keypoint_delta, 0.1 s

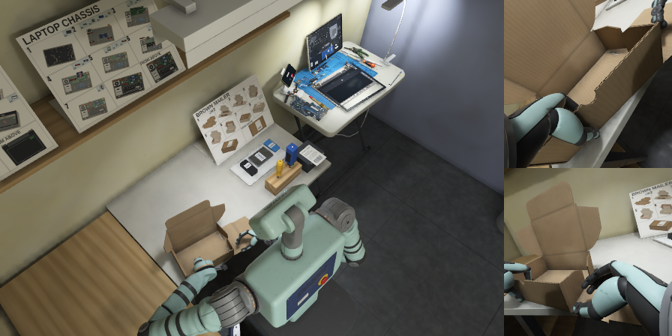R -35 1552 718, -73 50 -47, -55 -3 83, 25, tips 13 20 105, 18 58 105, 4 59 105. L -193 1583 615, 6 99 -8, 53 -11 -84, 0, tips 12 -31 105, 17 -39 104, 2 -41 102. Base. Camera 1597, 1 81 59, 100 -1 0

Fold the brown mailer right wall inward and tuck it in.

R536502525503501495498500503t500500500i500500500m500499500 L500510498501499498501500497t507459473i498523484m502507496 B500500500
